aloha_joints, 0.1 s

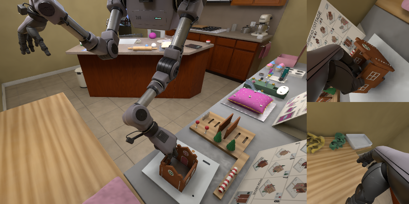R joints 43 -15 94 -54 -115 53, 550 -274 458, 9 2 -100, 23 -97 0, 96, tips 15 -12 123, 26 105 124, 5 106 125, -16 106 122, -40 102 103. L joints 27 -6 47 -47 -89 84, 501 324 98, -30 10 -95, -18 -98 -5, 2, tips 15 -37 124, 21 -54 126, 5 -54 125, -12 -43 56, -28 -40 51. Torso joints 681. Base. Camera 855 456 630, -71 -40 -57, -48 88 -1
[0.474, -0.113, 0.826, -0.828, -1.557, 1.471, 0.02, 0.015, -0.037, 0.124, 0.021, -0.054, 0.126, 0.005, -0.054, 0.125, -0.012, -0.043, 0.056, -0.028, -0.040, 0.051, 0.750, -0.260, 1.632, -0.947, -2.006, 0.933, 1.00, 0.015, -0.012, 0.123, 0.026, 0.105, 0.124, 0.005, 0.106, 0.125, -0.016, 0.106, 0.122, -0.040, 0.102, 0.103, 0.681, 0.000, 0.000, 0.000]

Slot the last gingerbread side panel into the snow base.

[0.452, -0.110, 0.857, -0.839, -1.533, 1.430, 0.00, 0.021, -0.070, 0.108, 0.019, -0.033, 0.116, 0.005, -0.040, 0.117, -0.012, -0.043, 0.055, -0.028, -0.040, 0.051, 0.750, -0.260, 1.632, -0.947, -2.006, 0.933, 1.00, 0.015, -0.012, 0.123, 0.026, 0.105, 0.124, 0.005, 0.106, 0.125, -0.016, 0.106, 0.122, -0.040, 0.102, 0.103, 0.681, 0.000, 0.000, 0.000]
